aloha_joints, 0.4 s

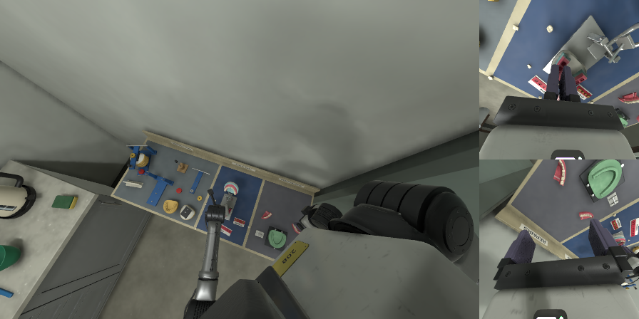R joints -65 10 0 140 4 -74 8, 20 -260 223, 0 0 -100, 0 100 0, 94. L joints -1 5 -44 86 0 -72 16, 310 12 71, 15 -8 -99, -47 -88 0, 6. Torso joints 688. Base. Camera 202 -36 961, 27 -23 -94, -65 -76 0
[-0.025, 0.081, -0.764, 1.495, -0.006, -1.254, 0.283, 0.07, -1.141, 0.171, 0.004, 2.440, 0.077, -1.295, 0.132, 1.00, 0.688, 0.000, 0.000, 0.000]

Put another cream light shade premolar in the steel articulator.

[-0.018, 0.074, -0.764, 1.468, -0.007, -1.236, 0.282, 0.00, -1.141, 0.171, 0.004, 2.441, 0.077, -1.295, 0.132, 1.00, 0.688, 0.000, 0.000, 0.000]
